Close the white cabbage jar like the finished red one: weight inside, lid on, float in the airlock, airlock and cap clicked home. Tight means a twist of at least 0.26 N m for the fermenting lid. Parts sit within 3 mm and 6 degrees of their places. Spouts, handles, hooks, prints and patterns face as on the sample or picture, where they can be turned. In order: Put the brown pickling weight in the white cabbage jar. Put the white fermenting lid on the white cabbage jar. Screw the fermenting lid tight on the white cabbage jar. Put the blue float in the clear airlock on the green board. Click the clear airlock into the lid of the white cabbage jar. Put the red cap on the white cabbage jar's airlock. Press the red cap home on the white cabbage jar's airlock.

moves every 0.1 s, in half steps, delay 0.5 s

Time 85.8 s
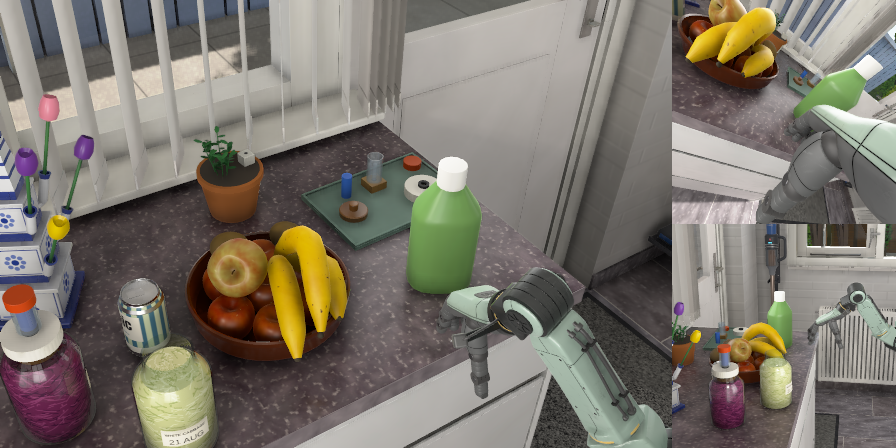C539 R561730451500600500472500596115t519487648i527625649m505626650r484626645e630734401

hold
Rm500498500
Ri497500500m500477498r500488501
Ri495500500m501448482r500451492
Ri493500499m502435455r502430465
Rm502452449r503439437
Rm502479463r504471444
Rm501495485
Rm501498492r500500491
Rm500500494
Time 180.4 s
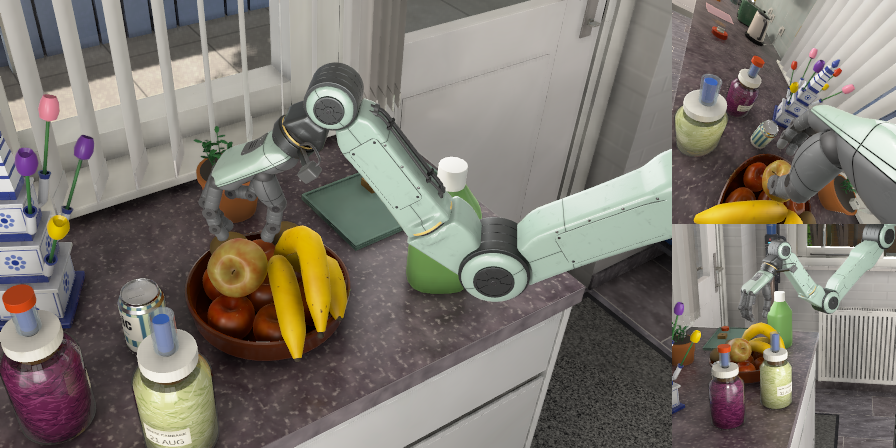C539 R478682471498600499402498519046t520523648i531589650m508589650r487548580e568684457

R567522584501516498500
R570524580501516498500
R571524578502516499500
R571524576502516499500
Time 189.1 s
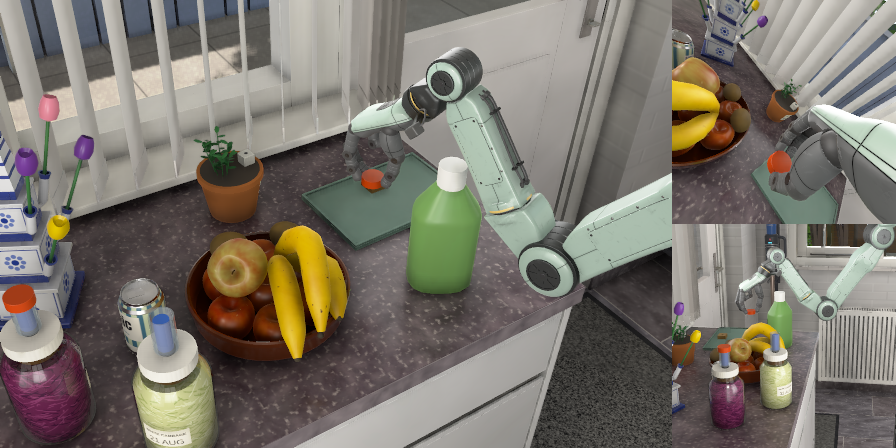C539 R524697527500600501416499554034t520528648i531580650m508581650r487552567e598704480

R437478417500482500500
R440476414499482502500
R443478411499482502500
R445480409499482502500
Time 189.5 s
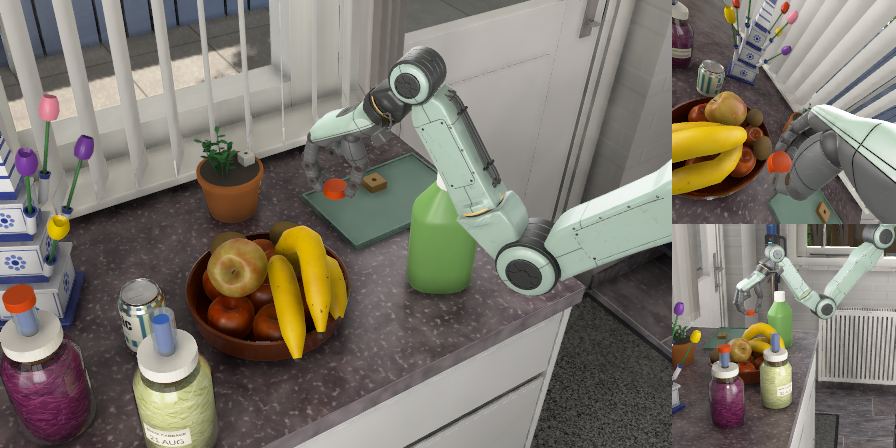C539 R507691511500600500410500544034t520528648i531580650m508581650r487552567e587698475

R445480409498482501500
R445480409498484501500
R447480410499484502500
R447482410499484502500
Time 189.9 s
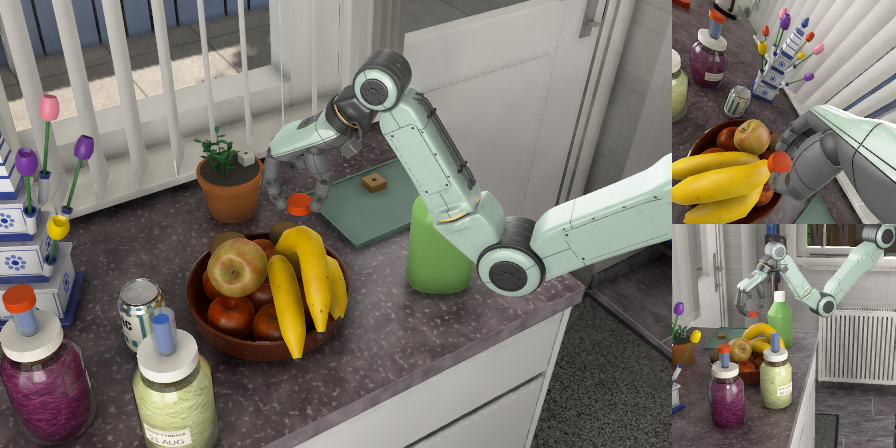C539 R493686492500600501405500532034t520528648i531580650m508581650r487552567e577692468

R447480408499484502500
R447478408499484502500
R447478410500484500500
R447478410500484500500
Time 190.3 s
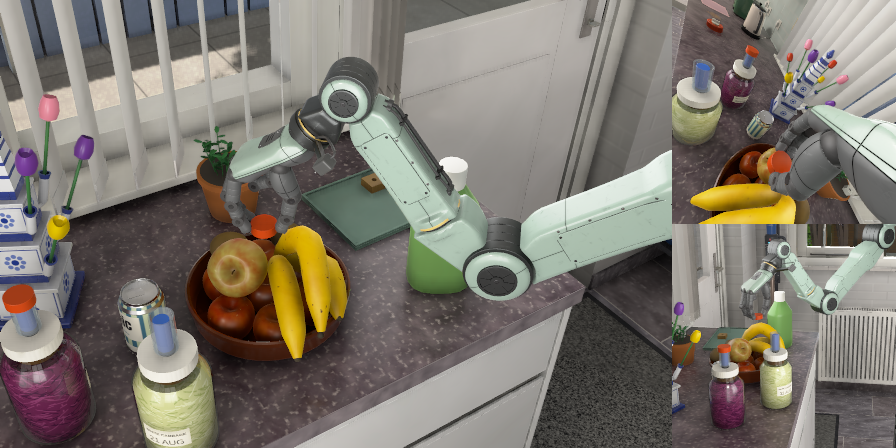C539 R480681472500600500402500519034t520528648i531580650m508581650r487552567e569686459

R447480410499484502500
R453486418499486504500
R460492432499488502500
R471502453499492502500
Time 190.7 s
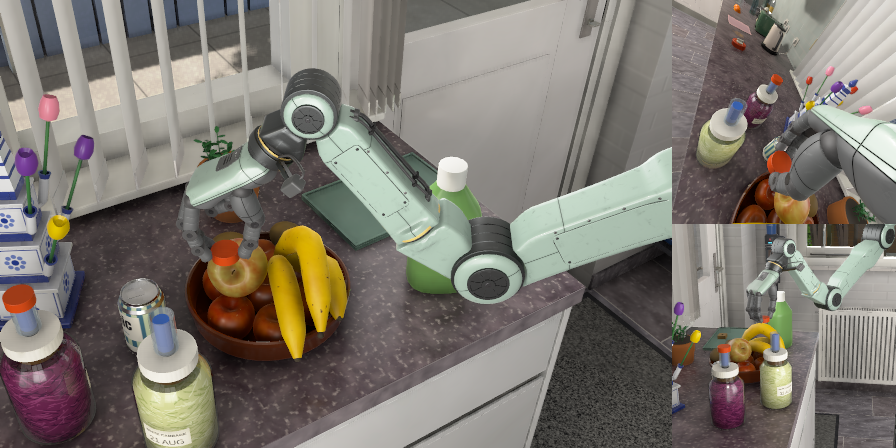C539 R469677452500600500400500507034t520528648i531580650m508581650r487552567e562678449

R484510475
R494512492498498501500
R498506499
R499502502499500502500
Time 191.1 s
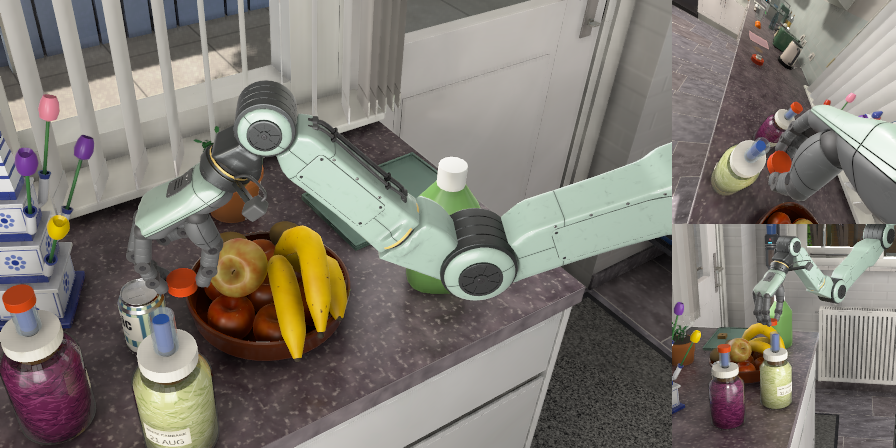C539 R457673432500600500400500495034t520528648i531580650m508581650r487552567e556667440

hold
hold
hold
hold
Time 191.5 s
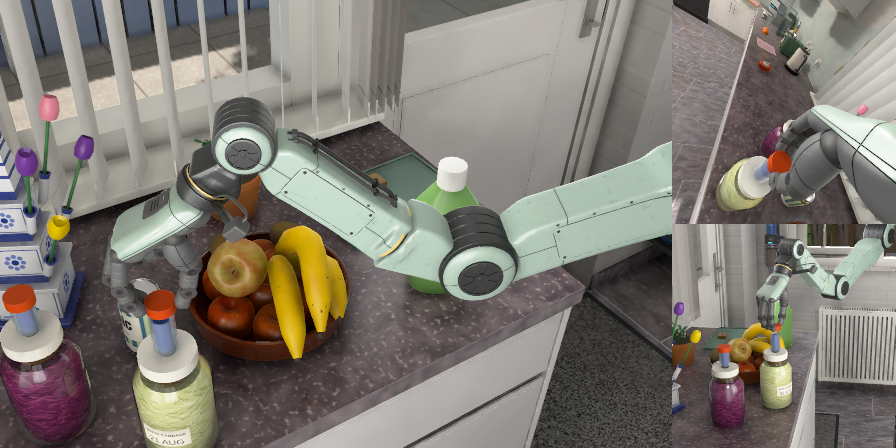C539 R453675424500600500400500490034t520528648i531580650m508581650r487552567e554664437

hold
hold
R498506499
R497512497
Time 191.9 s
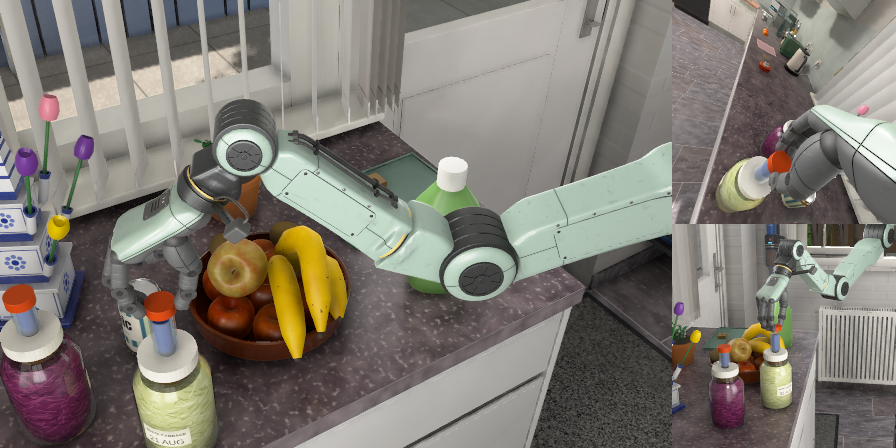C539 R452675424500600500400500490034t520528648i531580650m508581650r487552567e555664437

R499514498500504500500
R500512500500508500500
R502508501500516500500
R504504499500524500500
R504504499500528500500
R500504500500526500500
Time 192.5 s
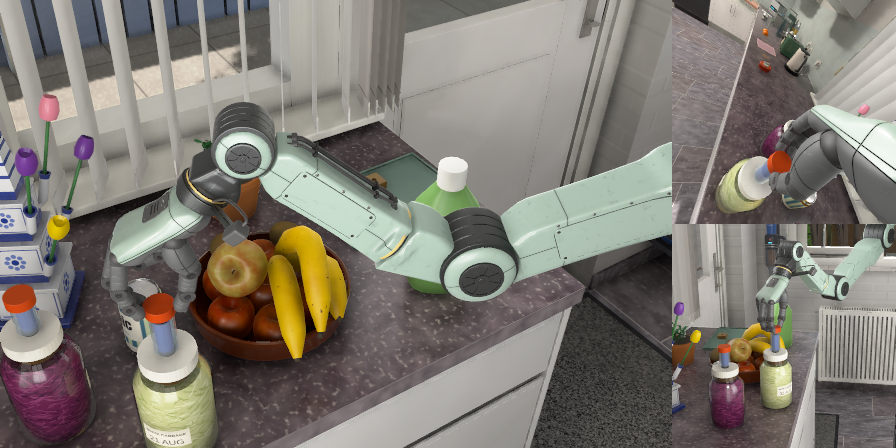C539 R452676424499600500400499490034t520528648i531580650m508581650r487552567e555665437

R498508499502518501500
R500508500502512501500
R502506501
hold
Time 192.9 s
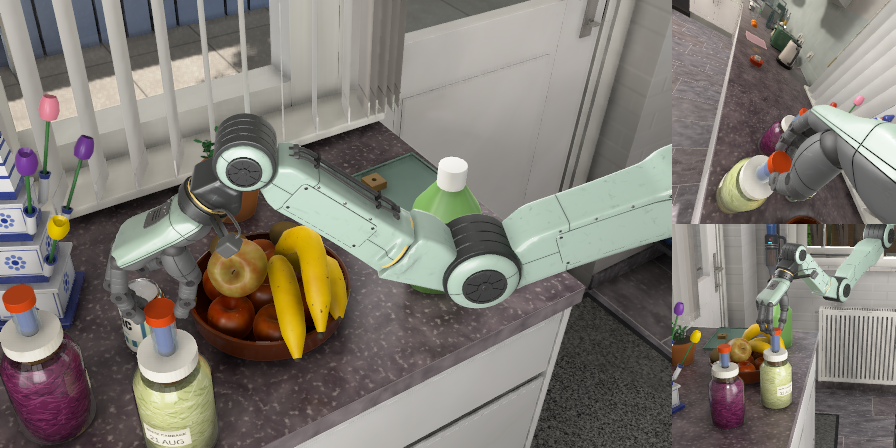C539 R452678424499600500400500503034t520528648i531580650m508581650r487552567e556666435

hold
hold
Rt500505499i500497499m500498499
Rt499500500i500499500m500499500
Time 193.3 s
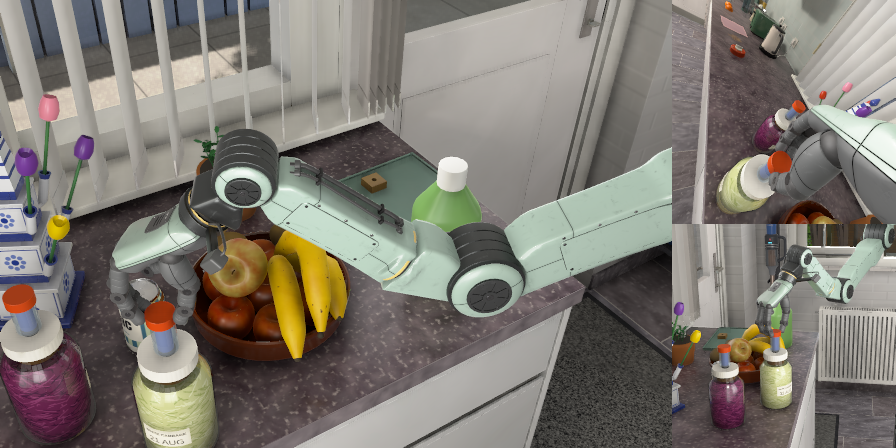C539 R452680424499600500402499518034t520528648i531580650m508581650r487552567e556667432

Rt500499500i500501500m500501500
Rm500501500
Rt501499500i500501500m500502500
Ri500502500
Rt500498500m500502500
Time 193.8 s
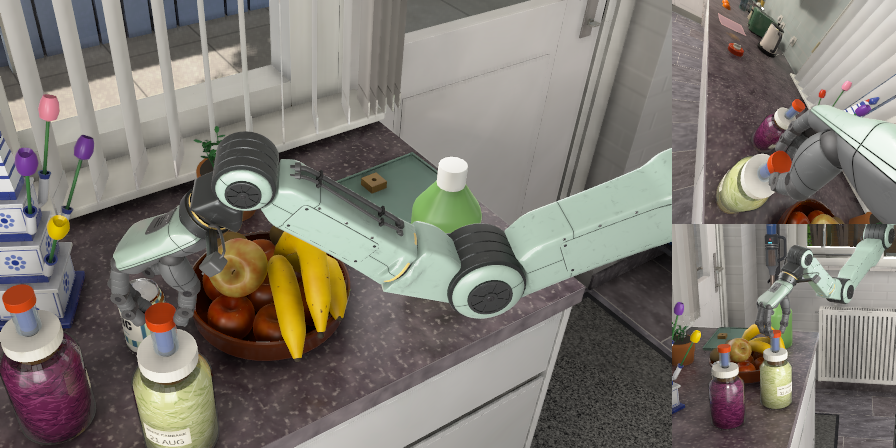C539 R452680424499600500402499518034t520528648i531580650m508581650r487552567e557667432

Rt500499500
R500496500i500503500m500502500r500498505
R500488500t500501500r500498506
R500482500t500502500r500499506
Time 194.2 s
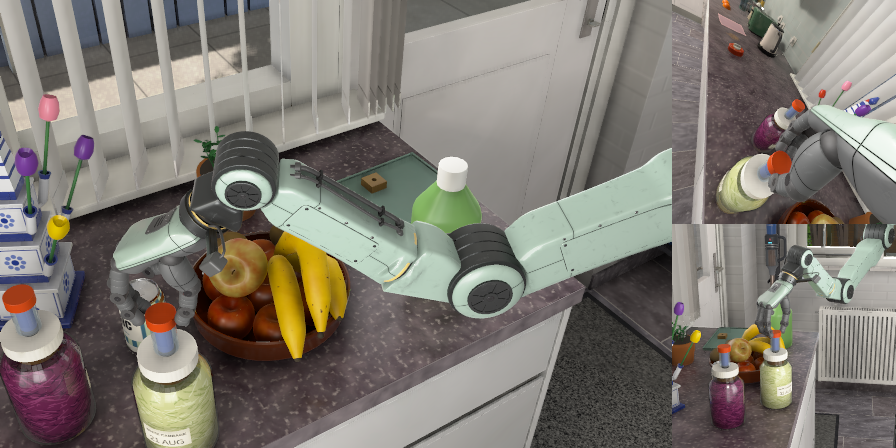C539 R452680424499600500402499518038t520526648i531582650m509583650r487552567e557667432

R502480501r500499507
R502484501r500499506
R500490500r500499505
R500494500
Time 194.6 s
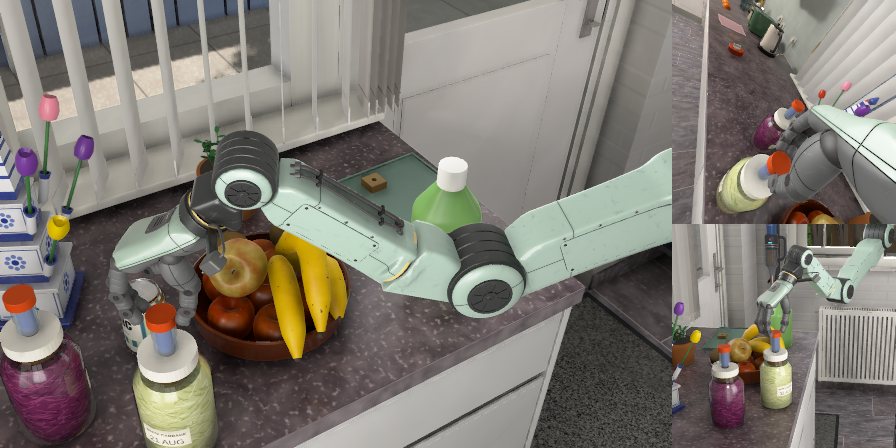C539 R452680424499600500402499518041t520525648i531585650m509585650r487551570e556667432

hold
hold
hold
hold
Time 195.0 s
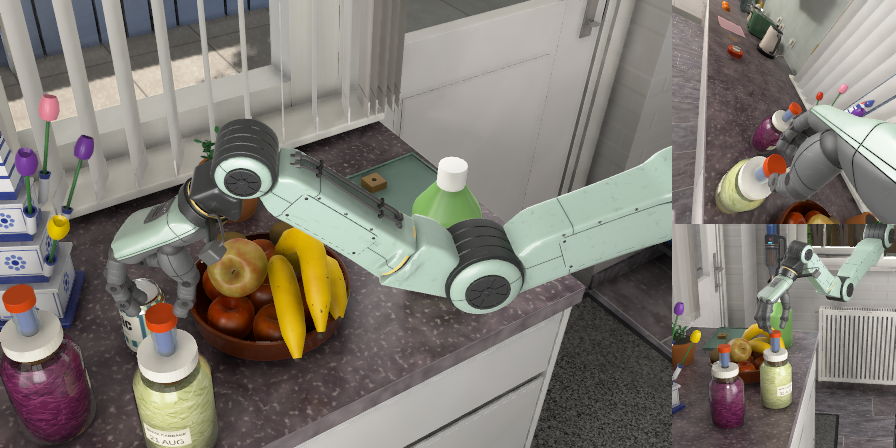C539 R452676424499600500402499518040t520527648i531586650m509586650r487549578e556665432

hold
Rt500503500i500495499m500496500
Rt500506500i500491499m500493500
Rt500509500i500488500m500490500
Rt500509500i500495500m500495500
Rt499503500i499496500m500495500
Rt499503500m500497500
Rt500500499m500498500
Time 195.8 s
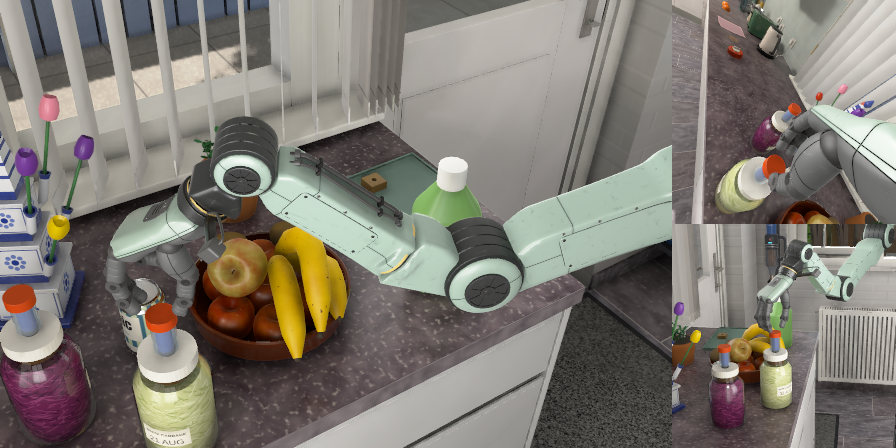C539 R452675424499600500402499518037t520528648i531583650m509584650r487549579e555664432

Rt501509498i499494499m499495498r500500498
Rt500501500i500499500m500499500r500499501
Rt500503499i500499499m500497499r500499500
Rt501508498i500496499m500496499r500500498
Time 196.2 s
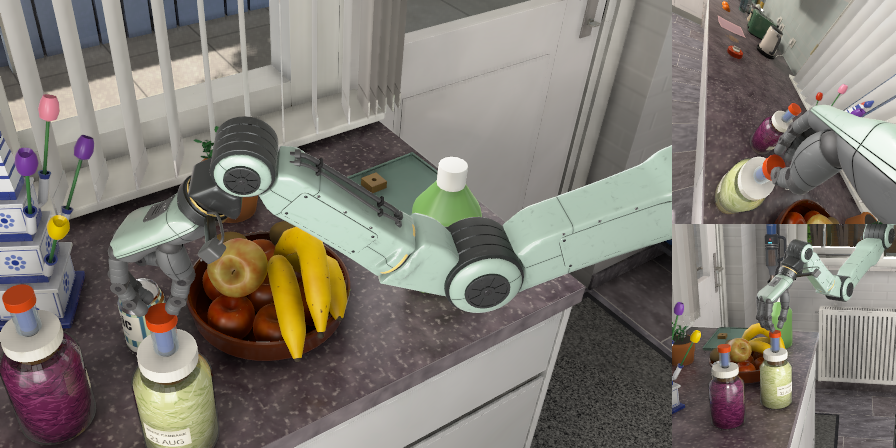C539 R452675424499600500402499518020t520536648i531575650m509576650r487549579e555664432

Rt500499501i501502500m500501500r500500501
R502502501m500503501r500500501
R502506501t499494502
R502514501i500501501
R502522501
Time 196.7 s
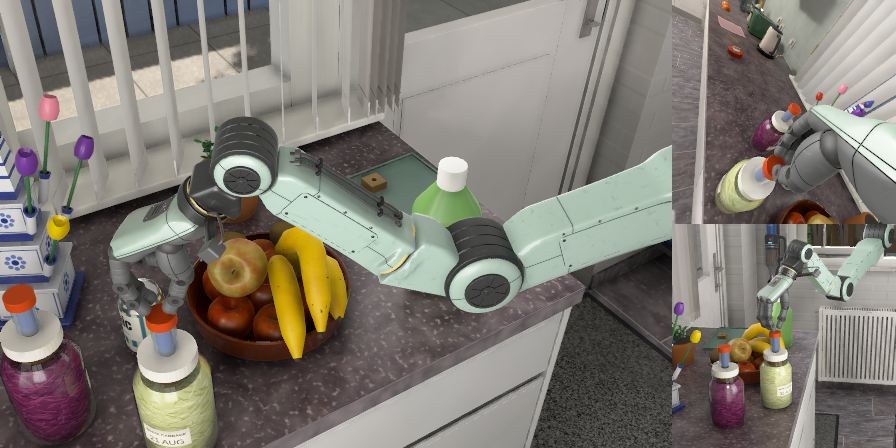C539 R452675424499600500402499518013t520540648i530572649m508572649r487548579e555664432

R500526500
R502536501
R501544502499500496500
R499550502
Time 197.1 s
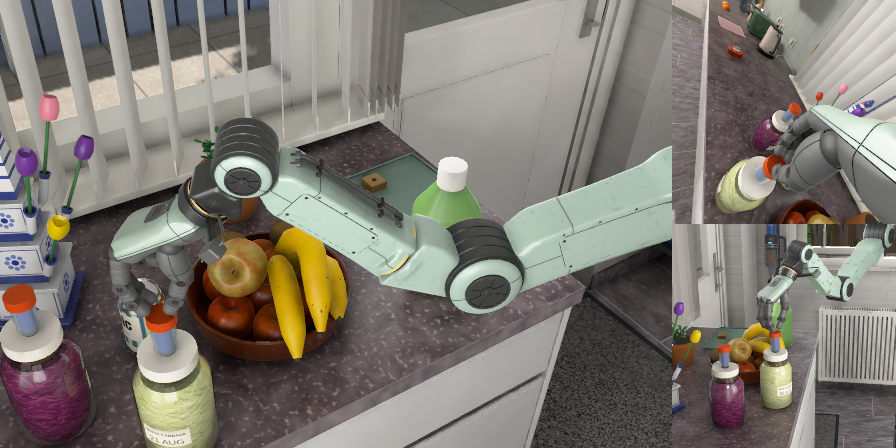C539 R452676424499600500402499518014t520540648i531573649m508573650r487548580e556665432

R499552502
R500552500m500501501
R498546499i500501500
R498532501
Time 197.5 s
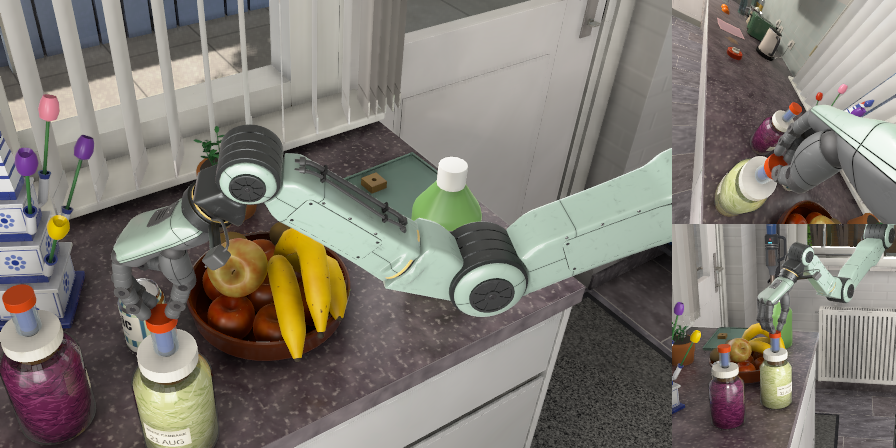C539 R452677424497600500402497518015t519539649i531573650m508573649r487548580e557667432

R498520501
R500514500i500501501
R502510501i500501501
R502510501
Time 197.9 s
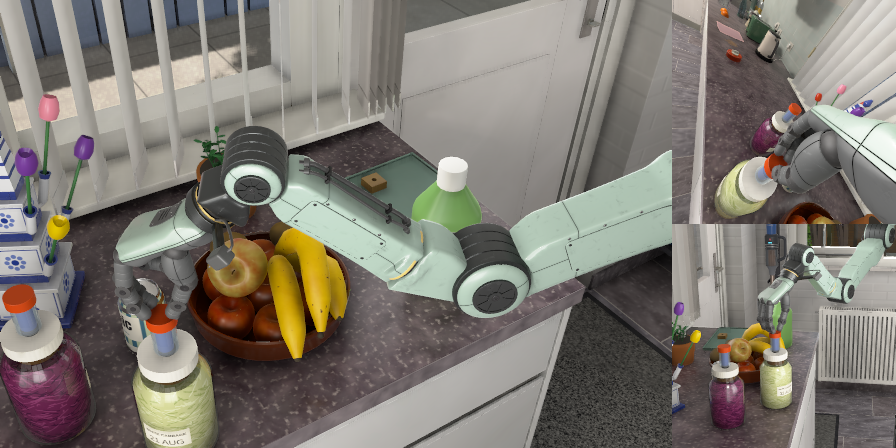C539 R452677424495600499402495518015t519539648i531573650m508573649r487548580e557668432

Ri500501501m500502501
hold
hold
R499504502t500497500i500505500m500505501
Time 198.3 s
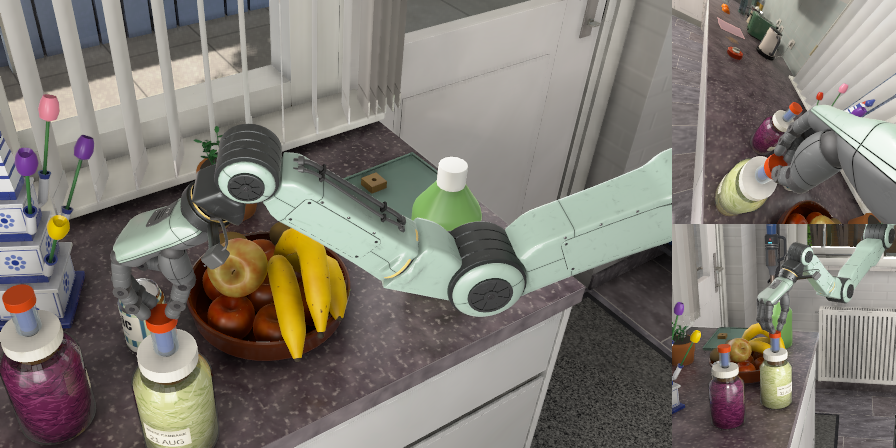C539 R452677424498600500402498518016t519538649i531573649m508573649r487548580e556666432

R499494502t500493500i500509500m500509501
R499476502t500490500i500514500m500513500
R501456502t500489500i500511500m500512499
R509448506t500488500i500509500m500509499
R515448512t500488500i500508499m500508499
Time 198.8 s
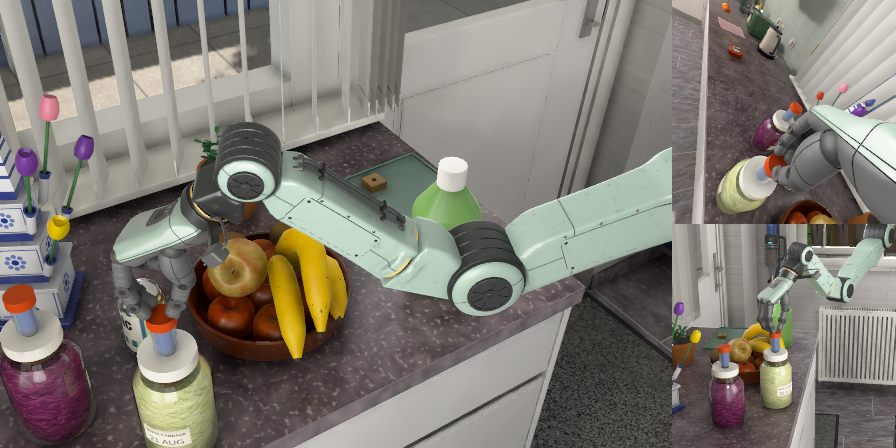C539 R452677424498600500402498518016t519539649i531573650m508574650r487548580e556666432

R517452515t500491500i500507500m500506500
R516458517i500505500
R513474512m500502500
R507484506
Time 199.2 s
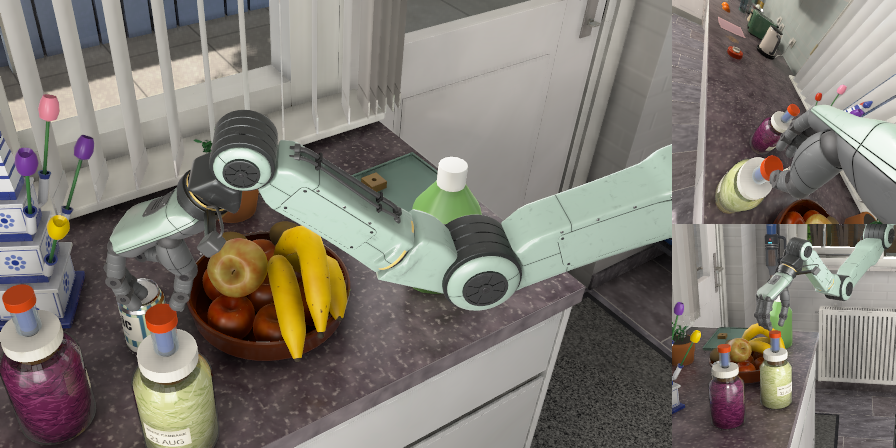C539 R452672424500600500402500518038t519529649i531586650m508587650r487548580e554663432

R503492503
R501494502
hold
hold
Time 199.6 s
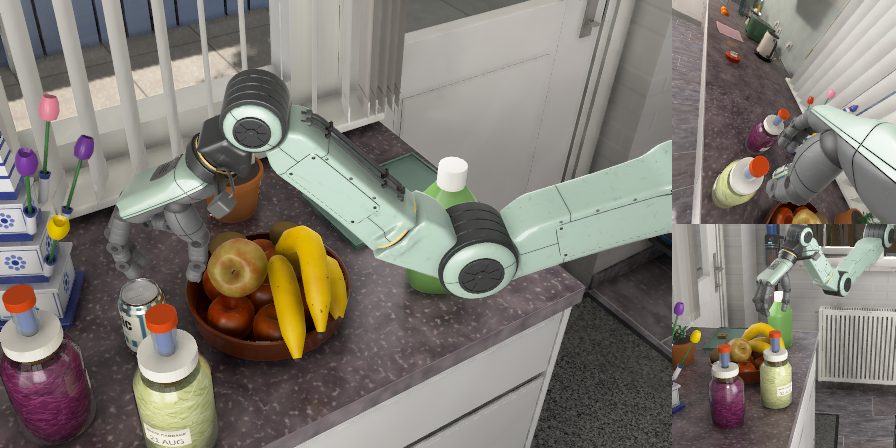C539 R456662427499600500402499518058t519518649i531595650m508595650r487548580e553659433

hold
hold
hold
hold
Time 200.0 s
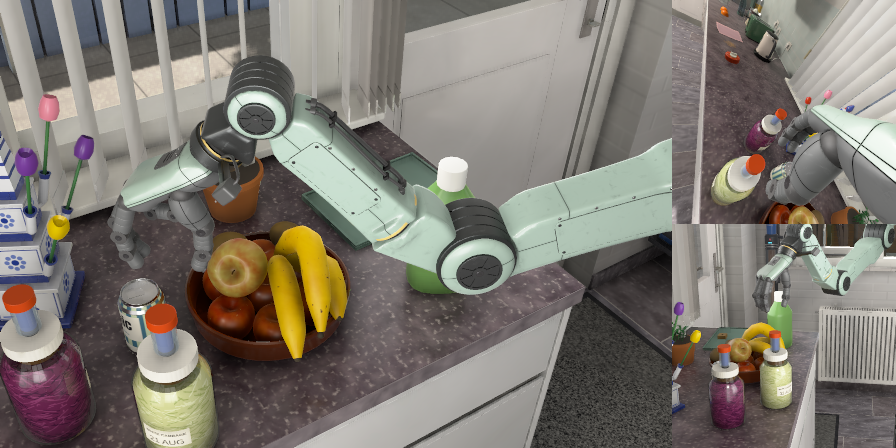C539 R457659428500600500402500518059t519517649i531596650m508596650r487548580e552658434

R502500501
hold
hold
hold
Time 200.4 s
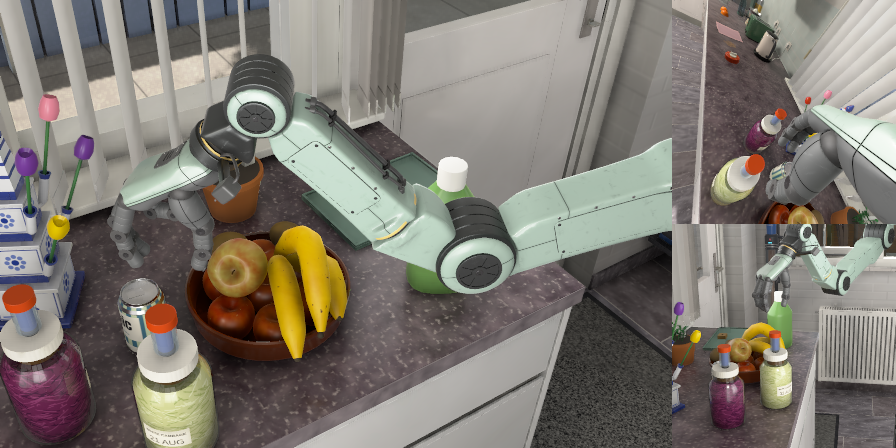C539 R457659428500600500402500518059t519517649i531596650m508596650r487548580e552658434

hold
hold
hold
hold
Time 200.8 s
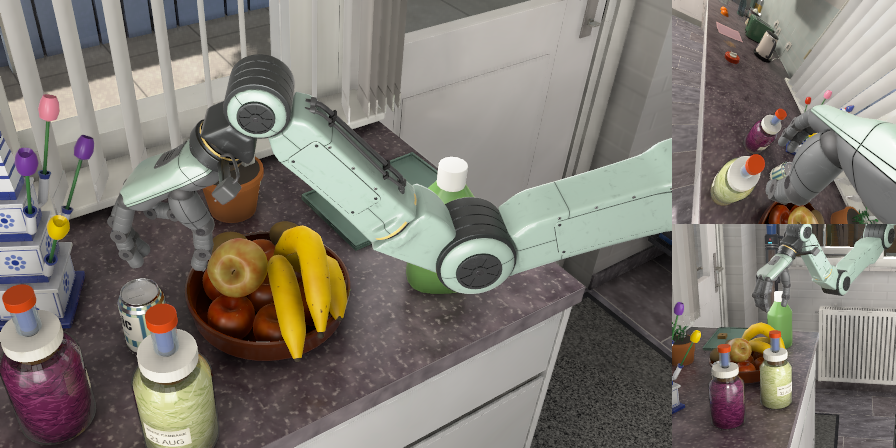C539 R457659428500600500402500518059t519517649i531596650m508596650r487548580e552658434

done
